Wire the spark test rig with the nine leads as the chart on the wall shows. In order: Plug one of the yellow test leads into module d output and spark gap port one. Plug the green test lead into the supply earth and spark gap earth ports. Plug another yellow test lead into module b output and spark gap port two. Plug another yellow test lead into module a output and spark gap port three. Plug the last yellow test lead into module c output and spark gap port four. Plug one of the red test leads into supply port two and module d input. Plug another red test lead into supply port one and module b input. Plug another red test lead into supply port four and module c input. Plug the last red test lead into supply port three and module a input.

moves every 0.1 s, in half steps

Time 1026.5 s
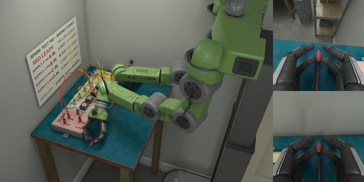C540 R498765597527565571593500464019t518483647i518518647m482511645r482488645e557715541 L451766476479565427404500528019t518518646i518482647m482489644r482512644e523710473

R503468495492506508500 L507468498510494500500
R503462495484512515500 L507460498520488501500
R503456495479516520500 L508456500529484501500
R502456492474522525500 L508456502537480501500
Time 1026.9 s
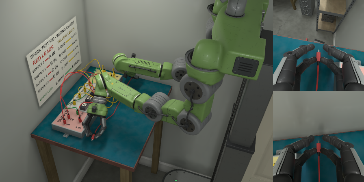C540 R499758595525576560589506455019t518483647i518518647m482511645r482488645e559712542 L453758476484576437402494519019t518518647i518482647m482489644r482512644e524707469

R502460490469526527500 L508460502541478500500
R502462490466526529500 L508462502545476501500
R502462490466526531500 L510462502545476501500
R502462490466528531500 L510462500545476501500
